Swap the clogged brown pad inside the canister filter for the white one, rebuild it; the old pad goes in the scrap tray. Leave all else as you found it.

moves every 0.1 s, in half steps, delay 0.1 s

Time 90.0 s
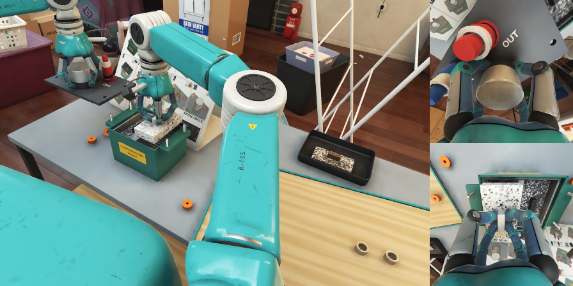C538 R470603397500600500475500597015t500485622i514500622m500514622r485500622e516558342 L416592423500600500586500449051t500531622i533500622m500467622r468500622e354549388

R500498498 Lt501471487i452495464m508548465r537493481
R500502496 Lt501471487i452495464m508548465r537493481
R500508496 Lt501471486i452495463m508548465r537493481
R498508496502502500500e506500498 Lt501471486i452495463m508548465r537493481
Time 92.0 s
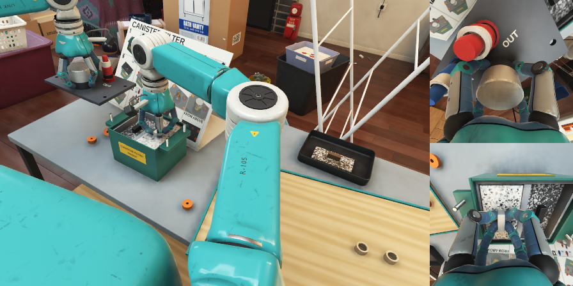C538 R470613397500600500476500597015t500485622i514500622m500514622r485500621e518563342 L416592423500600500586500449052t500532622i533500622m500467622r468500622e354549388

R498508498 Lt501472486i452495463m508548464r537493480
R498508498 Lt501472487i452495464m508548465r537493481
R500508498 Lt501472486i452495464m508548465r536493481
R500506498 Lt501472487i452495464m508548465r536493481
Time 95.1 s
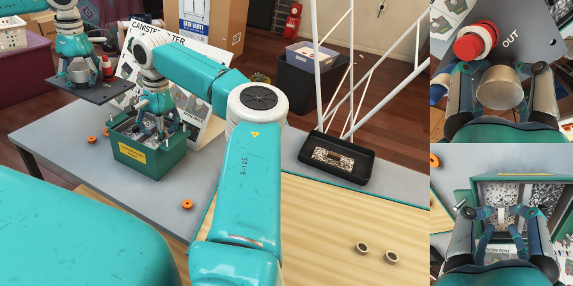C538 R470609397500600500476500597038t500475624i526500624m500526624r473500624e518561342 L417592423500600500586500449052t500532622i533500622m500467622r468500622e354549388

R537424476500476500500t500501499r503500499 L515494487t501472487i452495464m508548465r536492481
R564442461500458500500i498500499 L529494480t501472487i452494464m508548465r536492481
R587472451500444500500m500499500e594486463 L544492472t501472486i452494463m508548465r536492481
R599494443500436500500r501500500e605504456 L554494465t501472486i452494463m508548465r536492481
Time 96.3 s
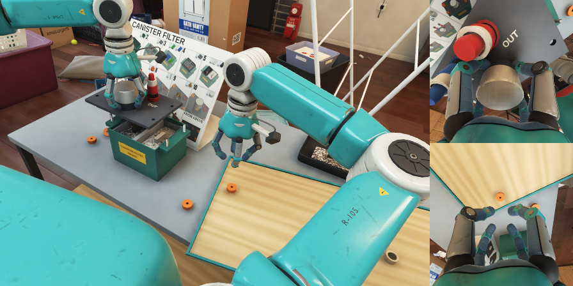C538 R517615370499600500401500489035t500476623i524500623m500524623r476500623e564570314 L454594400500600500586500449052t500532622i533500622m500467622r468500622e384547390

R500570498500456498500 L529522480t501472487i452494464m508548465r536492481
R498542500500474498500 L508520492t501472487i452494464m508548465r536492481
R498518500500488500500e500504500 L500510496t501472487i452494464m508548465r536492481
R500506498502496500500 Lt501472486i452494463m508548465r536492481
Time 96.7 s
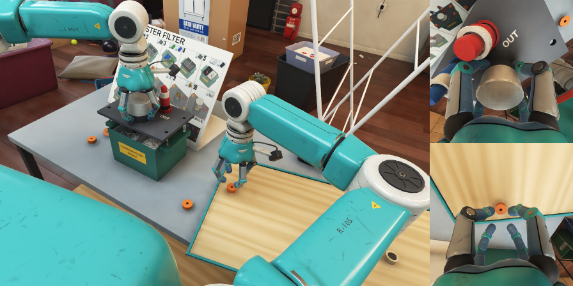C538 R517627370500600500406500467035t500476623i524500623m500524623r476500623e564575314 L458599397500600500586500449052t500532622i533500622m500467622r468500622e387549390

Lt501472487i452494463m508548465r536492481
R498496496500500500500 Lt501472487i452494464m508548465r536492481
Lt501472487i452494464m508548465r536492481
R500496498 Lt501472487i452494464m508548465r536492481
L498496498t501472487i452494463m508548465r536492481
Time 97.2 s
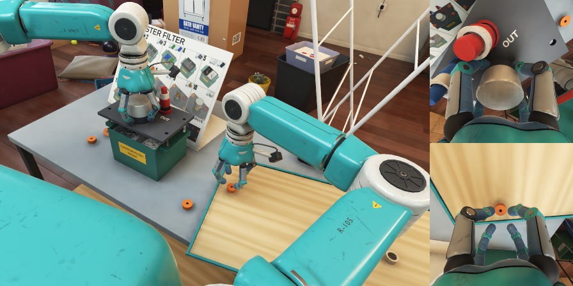C538 R517627370500600500406500466035t500476623i524500623m500524623r476500623e564575314 L458599397500600500586500449052t500532622i533500622m500467622r468500622e387549390

L498500498t501472487i452494463m508548465r536492481
L500504498t501472487i452494464m508548465r536492481
L500504498t501472487i452494464m508548465r536492481
L500504498t501472487i452494464m508548465r536492481
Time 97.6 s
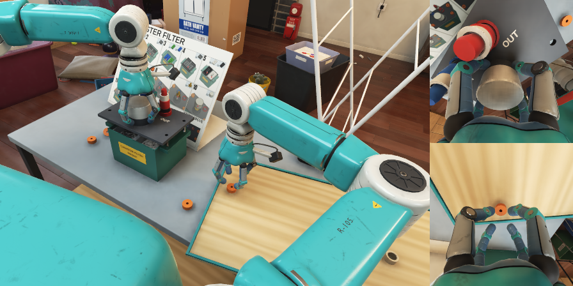C538 R518627370500600500406500466035t500476623i524500623m500524623r476500623e564575314 L458601397500600500586500449052t500532622i533500622m500467622r468500622e387550390

L500504498t501472487i452494463m508548465r536492481
L500504498t501472487i452494463m508548465r536492481
L498504498t501472487i452494464m508548465r536492481
L498504498t501472487i452494464m508548465r536492481
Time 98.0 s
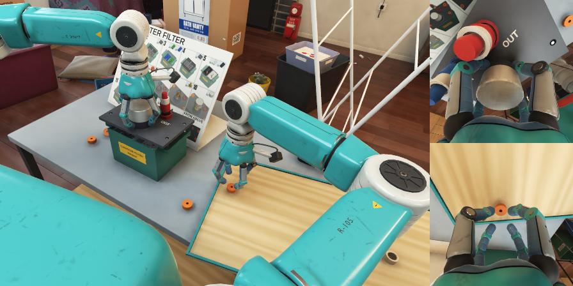C538 R518627370500600500406500466035t500476623i524500623m500524623r476500623e564575314 L458603397500600500586500449052t500532622i533500622m500467622r468500622e387552391

L498504498t501472487i452494464m508548465r536492481
L500506498502500500500t501472487i452494463m508548465r536492481
L500506498t501472487i452494463m508548465r536492481
L498504498t501472487i452494464m508548465r536492481
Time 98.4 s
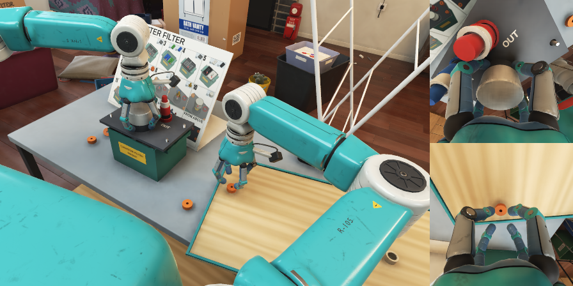C538 R518627370500600500406500466035t500476623i524500623m500524623r476500623e564575314 L458606398500600500586500449052t500532622i533500622m500467622r468500622e387553391

L498504498t501472487i452494464m508548465r536492481
L500502498t501472487i452494464m508548465r536492481
L500494498t501472487i452494463m508548466r536492481
Lt501472487i452494464m508548466r536491481
Lt501472487i452494464m508548465r536491481
Lt501472487i452494464m508548465r536491481
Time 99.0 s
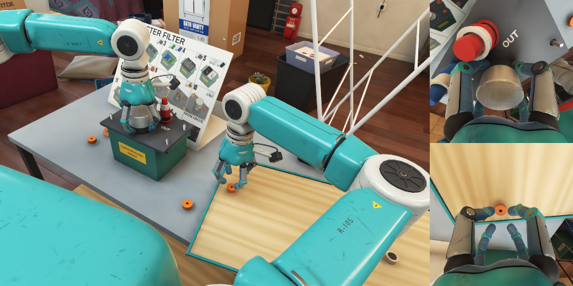C538 R517627370500600500406500466035t500476623i524500623m500524623r476500623e564575314 L458607398500600500586500449052t500532622i534500622m500466623r468500622e387553391

Lt501472487i452494464m508548465r536491481
Lt501472487i452494464m508548466r536491481
Lt501474488i452495465m507548466r536493482
L500498498500500500500t501487496i473498489m503527489r518497494
Lt500501500i500500501m500500501r500500501
Lt500502500i501500500m500499500r499500500
Lt500502500i502500500m500498500r498500500
L498498498t500503500i503500500m500498500r497500500
Lt500506500i506500500m500495500r493500500
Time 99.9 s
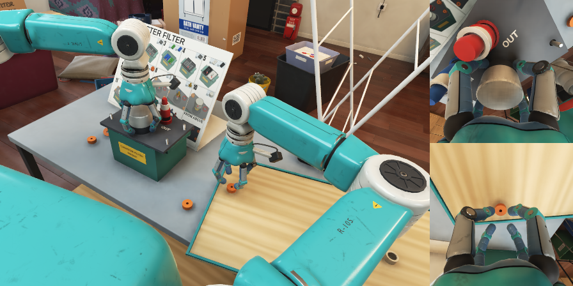C538 R518627370500600500406500466035t500476623i524500623m500524623r476500623e564575314 L458607397500600500586500449058t500535622i537500623m500463623r465500623e387553391

Lt500506501i506500500m500494500r493500500
Li503500500m500496500
hold
Lt500501500
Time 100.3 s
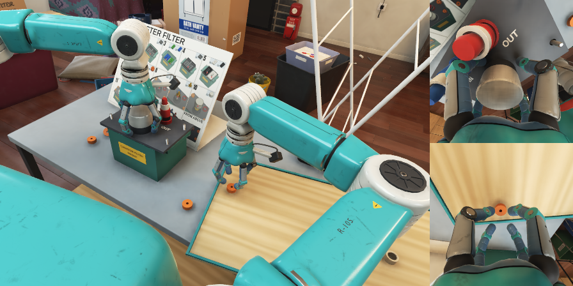C538 R518627370500600500406500466035t500476623i524500623m500524623r476500623e564575314 L458607397500600500586500449069t500541623i542500623m500458623r459500623e387553391

L500486498
L500468498
L500444498
L500426498
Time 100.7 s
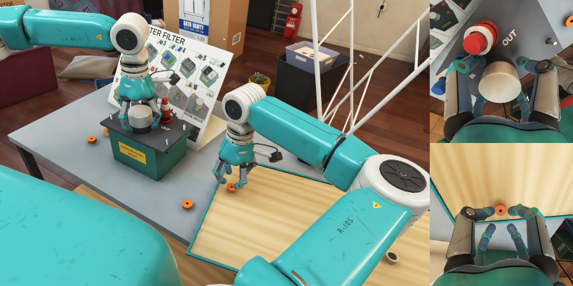C538 R518627370500600500406500466035t500476623i524500623m500524623r476500623e564575314 L458601397500600500586500449069t500541623i542500623m500458623r459500623e387550390

L488418503502490500500
L469422510502476500500
L443444523500456500500
L418478534500436500500
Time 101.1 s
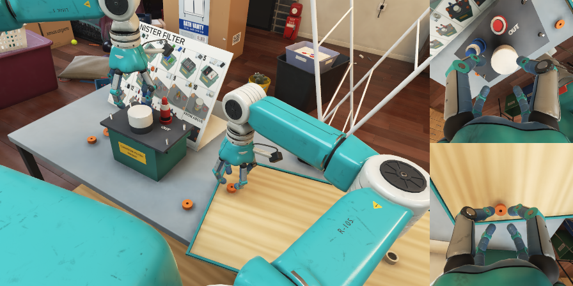C538 R518627370500600500406500466035t500476623i524500623m500524623r476500623e564575314 L452585400500600501594500466069t500541623i542500623m500458623r459500623e382543388

L406502541500426500500
L404506541500426500500
L406510541500422500500e418498492
L408520539500418500500e423500488
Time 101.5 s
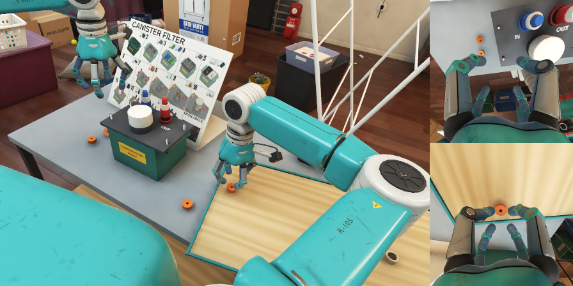C538 R518627370500600500406500466035t500476623i524500623m500524623r476500623e564575314 L431587410500600501597500524069t500541623i542500623m500458623r459500623e363543388

L418540534500416500500
L434564528500412500500
L455584520500418500500
L475596509502426500500
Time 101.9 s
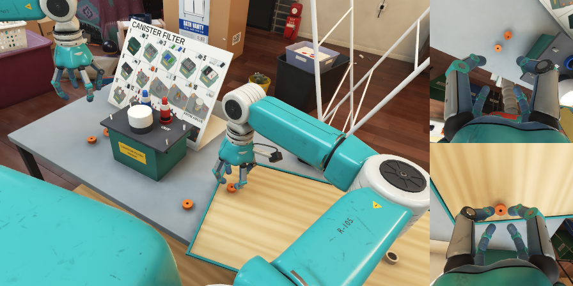C538 R517627370500600500406500466035t500476623i524500623m500524623r476500623e564575314 L416601416500600500563500577069t500541623i542500623m500458623r459500623e351547387

L490600501502432500500
L496600500500438500500
L500584498500450500500
L500558498500464500500e506518506
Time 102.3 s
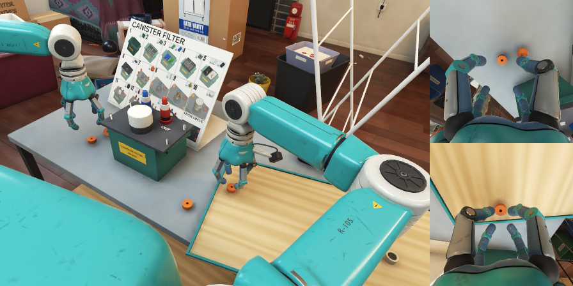C538 R517627370500600500406500466035t500476623i524500623m500524623r476500623e564575314 L415623417500600500522500598069t500541623i542500623m500458623r459500623e350555389

L500532498502480500500
L500512498502490500500
L498502498
hold
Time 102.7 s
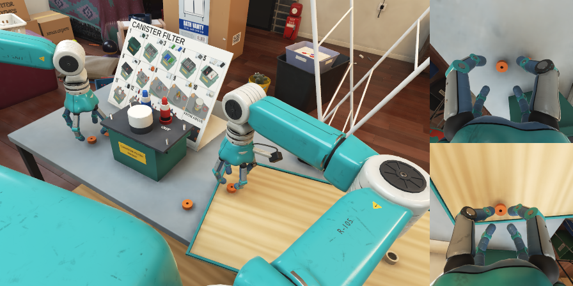C538 R517627370500600500406500466035t500476623i524500623m500524623r476500623e564575314 L415627417500600500511500599069t500541623i542500623m500458623r459500623e351556390

hold
Lt500499500i499500500m500501500r501500500
L500498500t500491500i491500500m500509500r509500500
R500500498 L500500498t500488500i488500500m500512500r512500500
R500502498 L500502498t500488500i488500500m500512500r512500500
R500504500 L500502498t500490500i488500500m500512500r512500500
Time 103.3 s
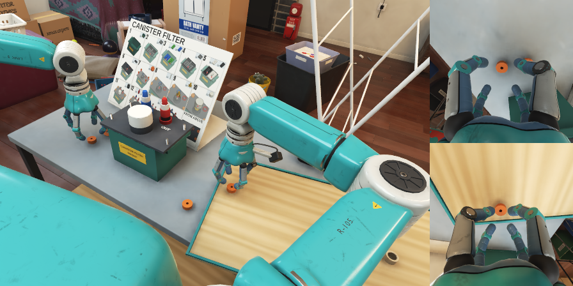C538 R518627370500600500406500466035t500476623i524500623m500524623r476500623e564575314 L415628417500600501512500599052t500532623i533500623m500467623r467500623e351557390

R500504500 L500504500t500490497i486500496m500514496r513500496
R500506498 L500506500t500497500i497500500m500503500r502500500
R498508498 L500508498498500498500t500492497i490500496m500510496r510500496
R498508500 L498510498t500483492i476500488m500524488r524500488
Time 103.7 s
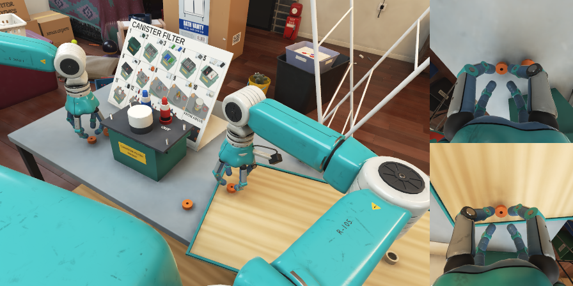C538 R518629370500600500406500466035t500476623i524500623m500524623r476500623e564576314 L415630417500600500512500599032t500523622i522500622m500478622r477500622e351558390

R500512500 L498514498t500498499i497500499m500503499r503500499
R500516500 L500518498t500508504i509500505m500491505r491500505
R500518500 L500520498i515500507m500485507
R500518498 L500518500
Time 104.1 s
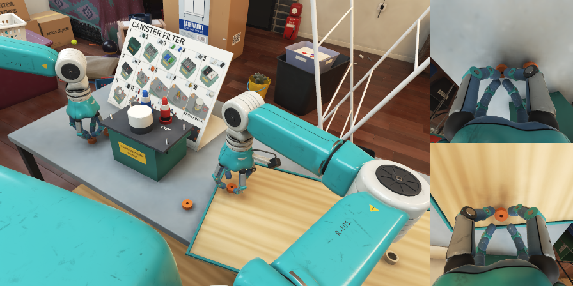C538 R518633371500600500406500466035t500476623i524500623m500524623r476500623e564578314 L415634417500600500512500599025t500520622i518500621m500482621r482500621e351560390

R500514498 L500514498
R500508498 L500508498
L498504498
hold
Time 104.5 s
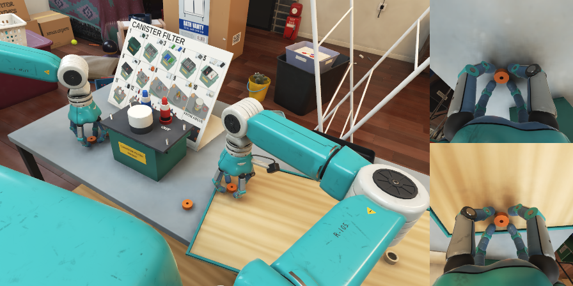C538 R518636371500600500406500466035t500476623i524500623m500524623r476500623e564580314 L415637417500600500512500599034t500524623i523500623m500477623r477500623e351561391

R498498500
hold
Rt500504500i496500500m500496500r504500500 Lt500495500i496500500m500504500r505500500
Ri495500500m500495500r505500500 Lt500494500m500505500
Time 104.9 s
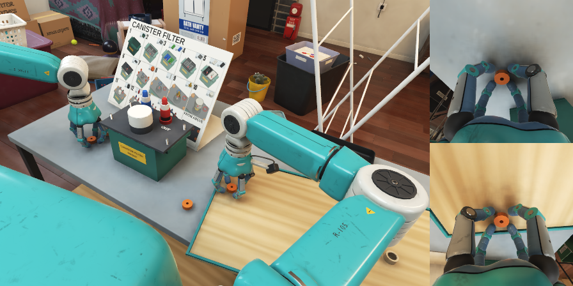C538 R518636371500600500406500466034t500476623i524500623m500524623r476500623e564580314 L415637417500600500512500599034t500524623i523500623m500477623r477500623e351561391

Rt500504500m500495500r505500500 Lt500494500i495500500r506500500
Rt500504500i495500500m500495500r505500500 Lt500498499i498500499m500502499r503500499
Rt500503499i496500498m500495498r505500498 Lt500495498i493500498m500507498r508500497
Rt500502500i498500500m500498500r502500500 Lt500492496i489500495m500511495r512500494
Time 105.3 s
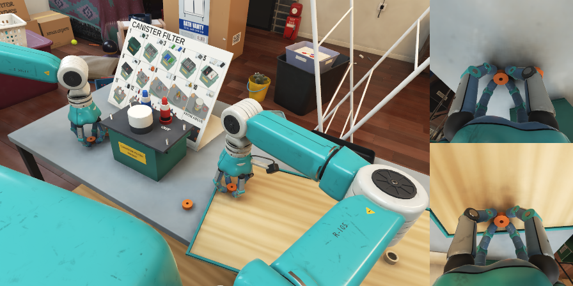C538 R518636371500600500406500466023t500481623i518500623m500518623r482500623e564580314 L415637417500600500512500599024t500518623i519500623m500481623r482500623e351561391

R500494498500498500500t500502499i496500498m500496498r504500498 L500494500500498500500t500493497i491500496m500509496r510500496
R500476498500488500500t500505498i491500496m500491496r509500496 L500480500500490500500
R500454498500476500500t500508496i487500494m500487494r514500494 L500462498500478500500
R498422498500458500500r513500494 L500434498502458500500
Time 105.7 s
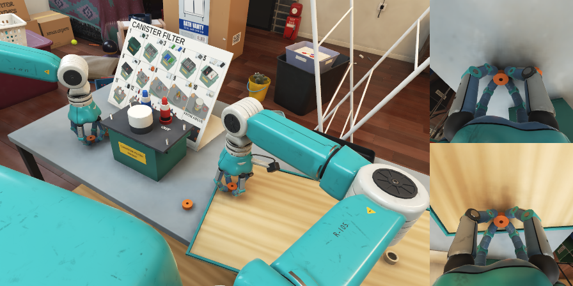C538 R518633371500600500408500460020t500483622i517500622m500516622r483500623e564577314 L415635417500600499506501600020t500516622i517500622m500482622r483500623e351560390

R498394498500440500500 L498412498502444500500
R498380500500432498500 L498400498500438500500e497450486
R494382504500430498500 L500402498500436500500e501452486
R477394517500424500500 L502402498500434502500t500494497i491500496m500509496r510500495e507454486
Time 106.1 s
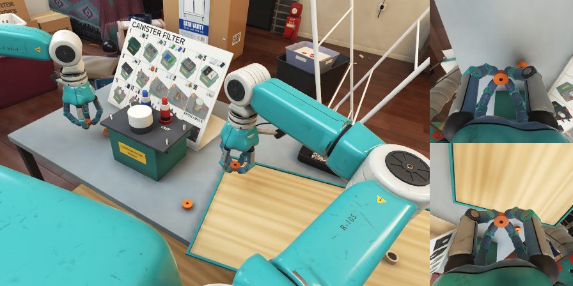C538 R518610371500600500435500424019t500483622i517500622m500516622r484500623e562566316 L415616417501600500464500593020t500516622i517500622m500482622r483500623e350549387

R456410534498416500500e452440539 L506406494500432502500t500493497i490500496m500511496r511500495e511456487
R433440554500418500500e431450556 L525414487500426500500t500492496i489500495m500512495r512500494e523458489
R416470568500424500500e414478567 L545426476500420500500e538462494
R412490571500428500500e404496569 L566454468500424500500e554468499
